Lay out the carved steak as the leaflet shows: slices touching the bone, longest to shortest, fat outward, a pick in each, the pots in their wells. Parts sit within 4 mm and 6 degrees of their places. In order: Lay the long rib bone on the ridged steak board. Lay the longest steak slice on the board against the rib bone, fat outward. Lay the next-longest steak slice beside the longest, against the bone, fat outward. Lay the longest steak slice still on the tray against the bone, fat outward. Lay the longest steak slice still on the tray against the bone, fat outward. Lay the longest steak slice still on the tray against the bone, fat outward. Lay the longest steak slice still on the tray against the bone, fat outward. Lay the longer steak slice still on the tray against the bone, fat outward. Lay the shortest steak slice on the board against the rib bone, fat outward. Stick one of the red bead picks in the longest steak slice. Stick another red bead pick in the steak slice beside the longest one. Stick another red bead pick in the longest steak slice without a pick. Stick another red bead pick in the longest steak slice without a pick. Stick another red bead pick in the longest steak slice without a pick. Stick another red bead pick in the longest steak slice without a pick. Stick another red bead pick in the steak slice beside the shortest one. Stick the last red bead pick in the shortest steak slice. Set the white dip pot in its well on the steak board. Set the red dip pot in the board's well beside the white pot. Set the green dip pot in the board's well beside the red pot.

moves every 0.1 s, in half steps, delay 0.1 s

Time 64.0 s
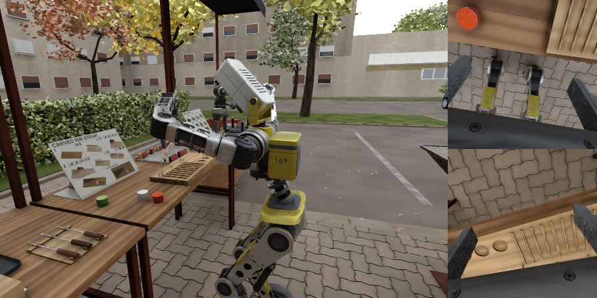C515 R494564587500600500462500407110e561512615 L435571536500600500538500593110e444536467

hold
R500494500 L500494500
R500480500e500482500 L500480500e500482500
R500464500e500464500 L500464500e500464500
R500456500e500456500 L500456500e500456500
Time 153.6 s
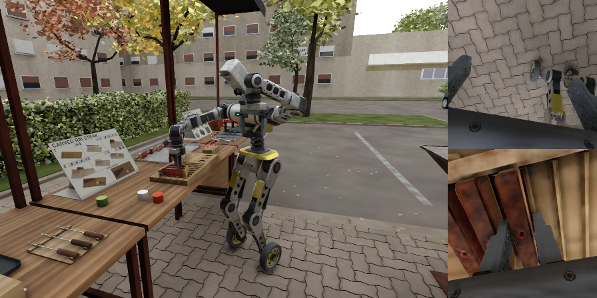C515 R432617583500600500530500595022e444562654 L530552510500600500434500575110e586526545

R497446506500498500500
R495426519500496500500
R484432548500488500500
R471462590500476500500
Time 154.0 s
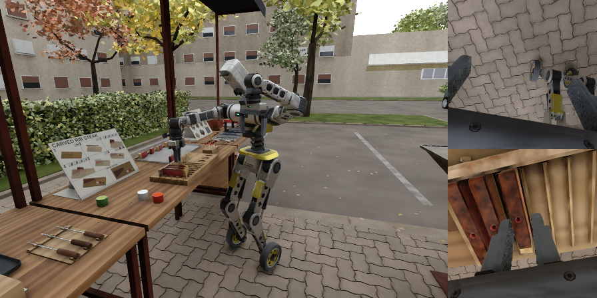C515 R432604586500600499527501596022e441557656 L530552510500600500434500575110e586526545

R461488621500470500500
R460500631502468499500
R460500631502466499500
R460502631502466499500
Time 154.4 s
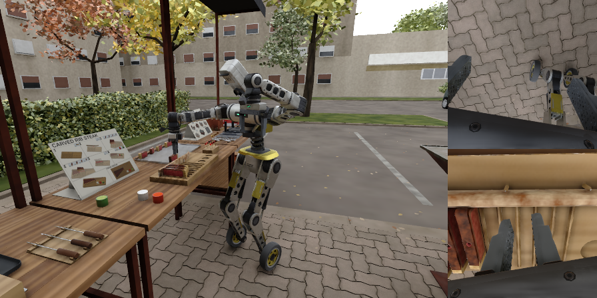C515 R424601611500600499505501600022e430557679 L530552510500600500434500575110e586526545

R461502633502466499500
R461502633502466499500
R460502631502466499500
R459502630502468499500
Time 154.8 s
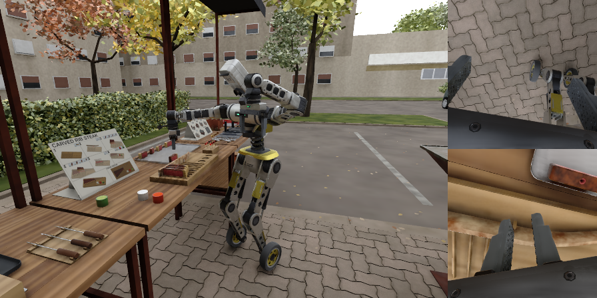C515 R415601640500600500480500598022e428557707 L530552510500600500434500575110e586526545

R460500631500468500500
R460500631500466500500
R459500630502466499500
R461500629502468499500
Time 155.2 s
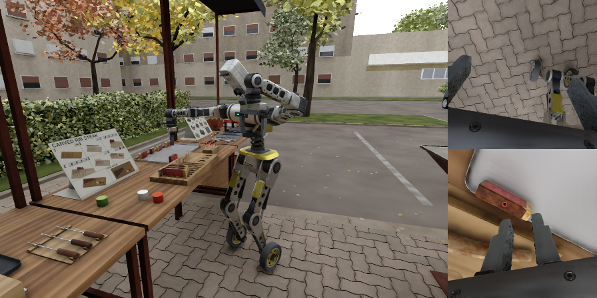C515 R406601668500600499457500590022e435554731 L530552510500600500434500575110e586526545

R461500629500468500500
R459500630500466500500
R459500630500466500500
R461500629500466500500
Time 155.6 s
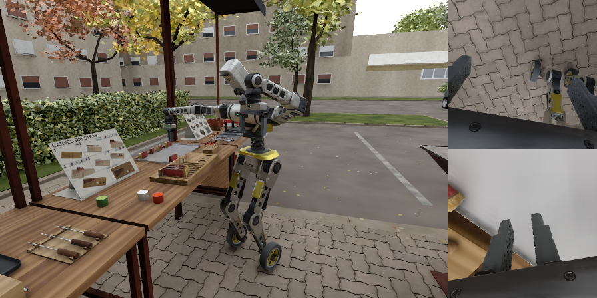C515 R398601696500600499436501577022e446550748 L530552510500600500434500575110e586526545

R462500630503466501500
R459500630503466501500
R459500630500466500500
R461500629500466500500
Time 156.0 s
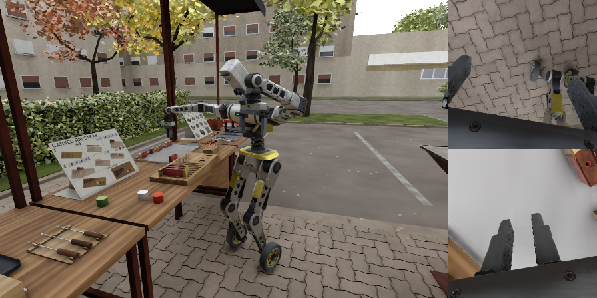C515 R389601724500600500419500559022e453546756 L530552510500600500434500575110e586526545

R461500629501466502500
R459500630501468502500
R462510619500470500500
R469528599500474500500
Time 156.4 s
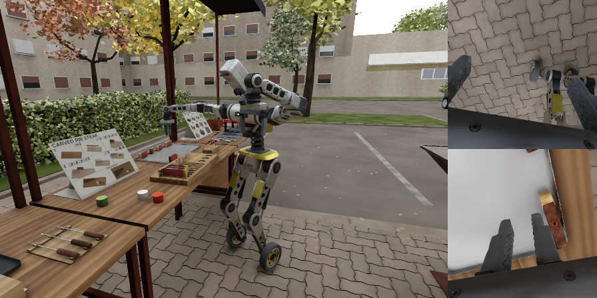C515 R381602753500600499408500538022e454545756 L530552510500600500434500575110e586526545

R477540569503480501500
R488542535503488501500
R495532512
R497514502
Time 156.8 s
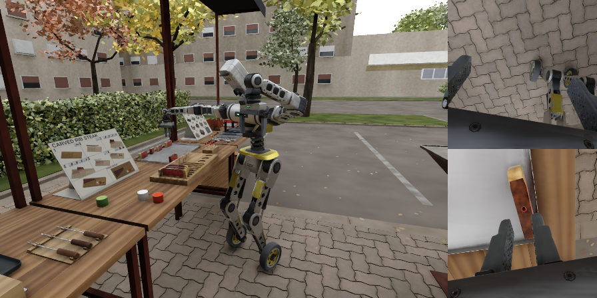C515 R377609765500600499404500526022e448549750 L530552510500600500434500575110e586526545

hold
R499500498
hold
R499510498500500500512
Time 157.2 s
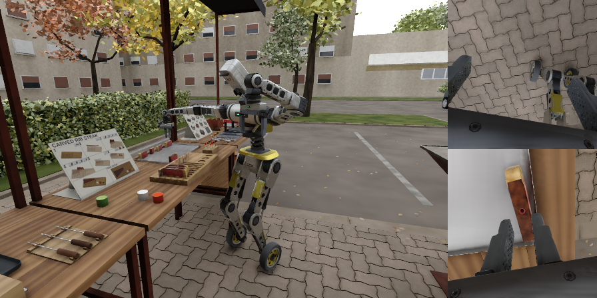C515 R377610765500600500404500526022e447550750 L530552510500600500434500575110e586526545

R498526497
R498540497
R499548498
R500546500
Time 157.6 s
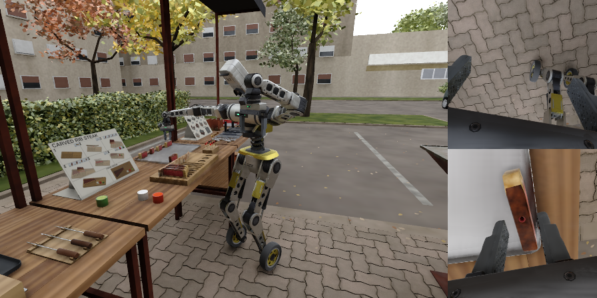C515 R377617765500600500404500526034e446551749 L530552510500600500434500575110e586526545

R500536500
R500522500501500502500
hold
hold
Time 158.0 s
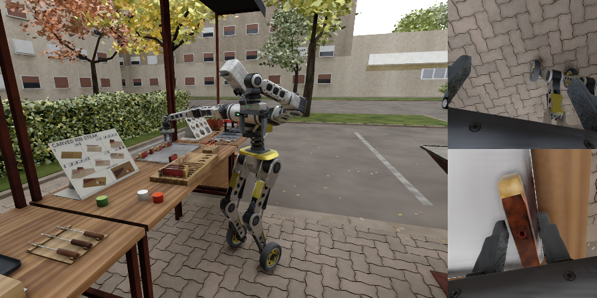C515 R377624765500600500404500526034e445554747 L530552510500600500434500575110e586526545

hold
R500500500500500500496
hold
R500500500500500500496
hold
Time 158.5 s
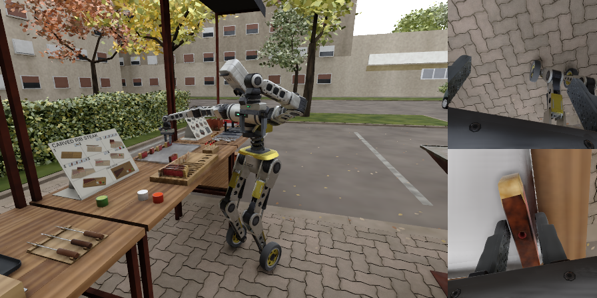C515 R377623765500600500404500526030e446554748 L530552510500600500434500575110e586526545

R500500500500500500496
hold
R500500500500500500496
hold
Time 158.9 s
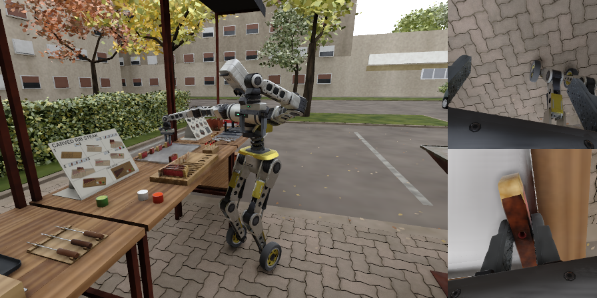C515 R377623765500600500404499526022e446554748 L530552510500600500434500575110e586526545

R500500500500500500496
hold
R500490500500500500496
R500474500
R500448500
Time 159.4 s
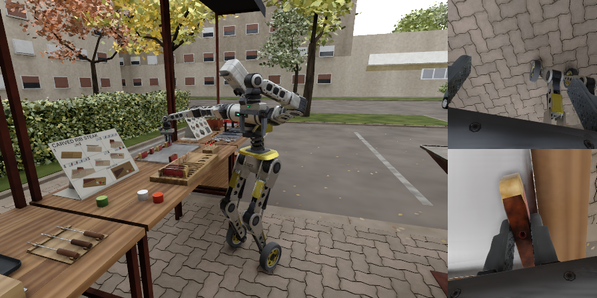C515 R377623765500600500403500526019e446553748 L530552510500600500434500575110e586526545

R500424500
R505410488500498500500
R511408471499492498500
R519424441500486500500
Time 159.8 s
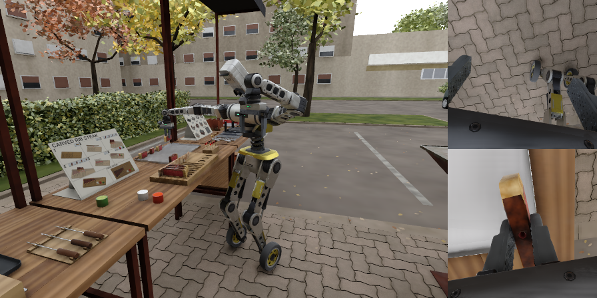C515 R377608764499600500403499526019e448549751 L530552510500600500434500575110e586526545

R530454407500478500500
R540480385499470498500
R544494376499468498500
R545500373499468498500
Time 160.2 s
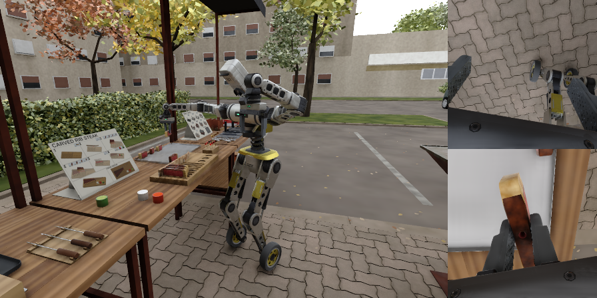C515 R383597746499600501401499510019e455544757 L530552510500600500434500575110e586526545

R544502371497468499500
R544502371497466499500
R543502369499466498500
R544502371499468498500
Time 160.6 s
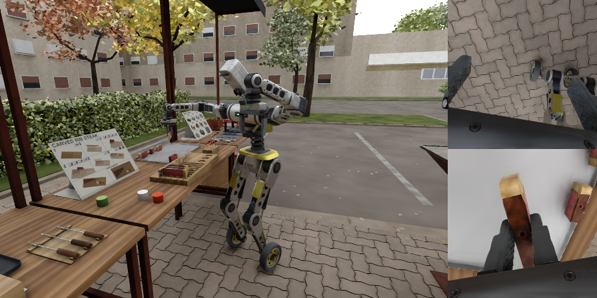C515 R392596719499600500401499486019e454544756 L530552510500600500434500575110e586526545

R542502372499468498500
R542502372499468498500
R542502372499468498500e450526441
R543500374499468498500e449518430
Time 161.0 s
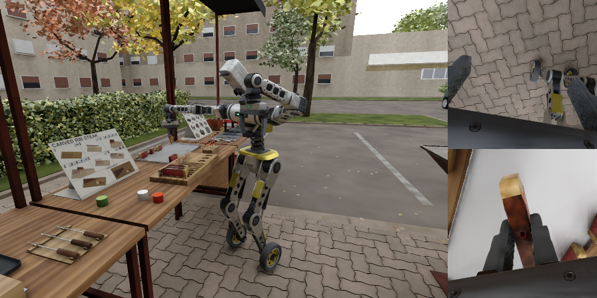C515 R401597691500600500407500462019e445550748 L530552510500600500434500575110e586526545

R543498374500468500500e451520422
R543500374500466500500e454524411
R543500374497468499500e459524401
R543500374497468499500e466520397
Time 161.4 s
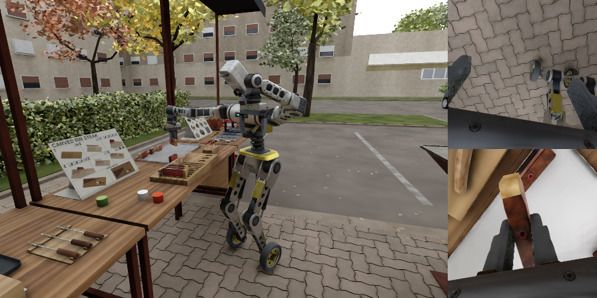C515 R410597664500600500419500441019e434555730 L530552510500600500434500575110e586527545

R543502374500468500500
R541500375500468500500
R541498375498468501500
R543500374498468501500e500486383
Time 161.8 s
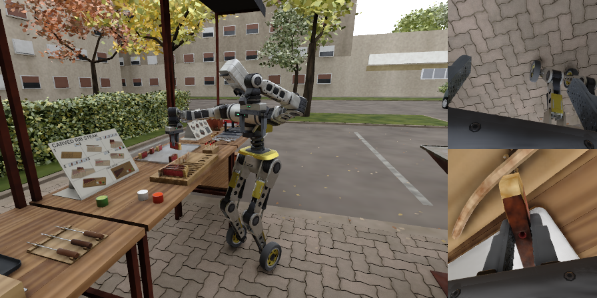C515 R419597636500600500436500423019e428558706 L530552510500600500434500575110e586526545

R543500374498468501500e508476382
R541498375498468501500
R542500377498468501500
R536518394498472501500
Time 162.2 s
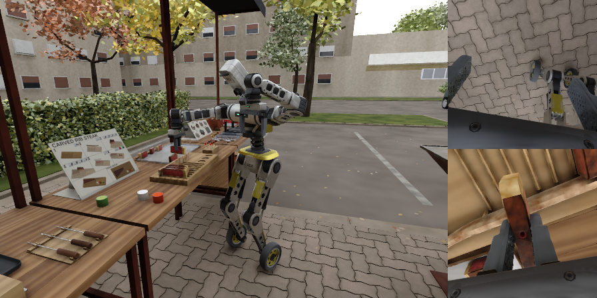C515 R429597609500600500456500410019e430555680 L530552510500600500434500575110e586526545

R524548426498482501500
R510560462499490498500
R501554486
R499534498
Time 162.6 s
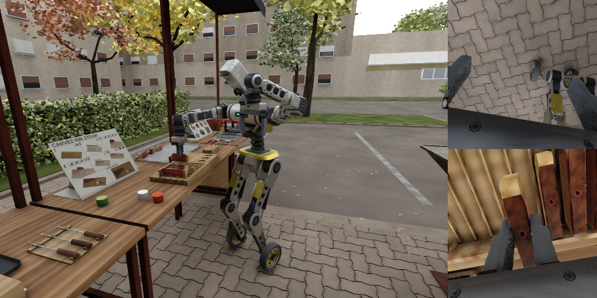C515 R435605592500600500470500404019e437557664 L530552510500600500434500575110e586526545

R498516501498500501500
hold
hold
hold
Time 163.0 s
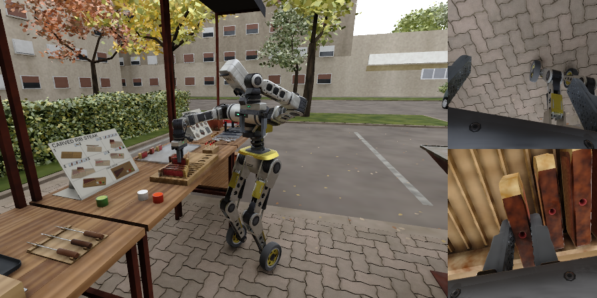C515 R434609592500600499471499404019e437559664 L530552510500600500434500575110e586526545

R500512500
R499524498
R499526494
R499522494
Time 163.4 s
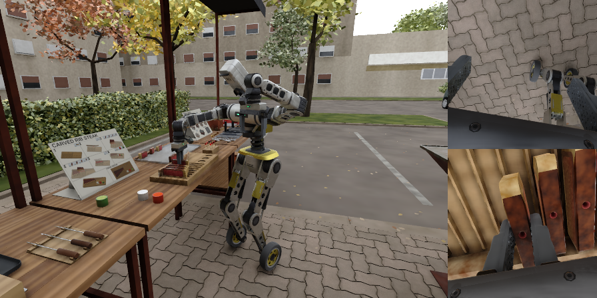C515 R434613591500600499471499404019e437561664 L530552510500600500434500575110e586526545

R498518497
R495516499
R494512501
R495508503
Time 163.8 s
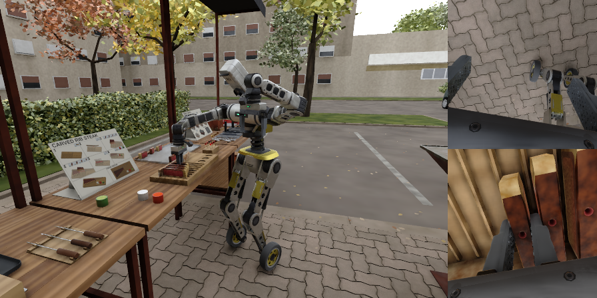C515 R433616590500600499471499404019e438562663 L530552510500600500434500575110e586526545

R497502502
hold
hold
R498502501500500500510
R500502500500500500503
